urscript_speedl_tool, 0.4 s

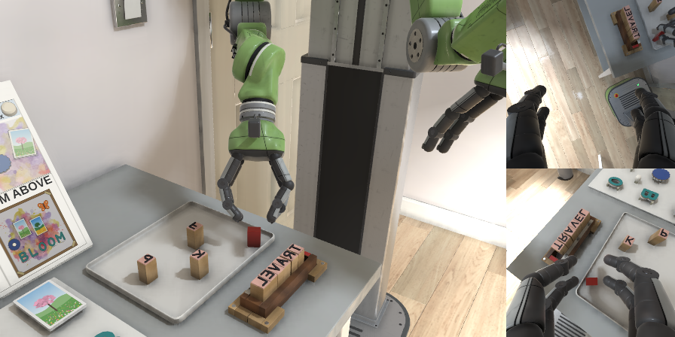R 4 408 645, -3 81 -58, -100 0 4, 38, tips 18 -27 147, 18 27 147, -18 27 146, -18 -27 147. L 307 276 562, -25 96 -16, -53 0 85, 126, tips 18 74 147, 18 -74 147, -18 -74 147, -18 74 147. Camera 485, 0 45 89, 100 0 0

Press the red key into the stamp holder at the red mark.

speedl(in_tool([-0.007, 0.004, 0.006, 0.01, 0.01, -0.01]), a=5) # right
rq_move(177) # right
set_thumb([0.000, 0.000, 0.000]) # right
set_index([0.000, 0.000, 0.000]) # right
set_middle([0.000, 0.000, 0.000]) # right
set_ring([0.000, 0.000, 0.000]) # right
speedl(in_tool([0.000, 0.000, 0.000, 0.00, 0.00, 0.00]), a=5) # left
rq_move(0) # left
set_thumb([0.000, 0.000, 0.000]) # left
set_index([0.000, 0.000, 0.000]) # left
set_middle([0.000, 0.000, 0.000]) # left
set_ring([0.000, 0.000, 0.000]) # left
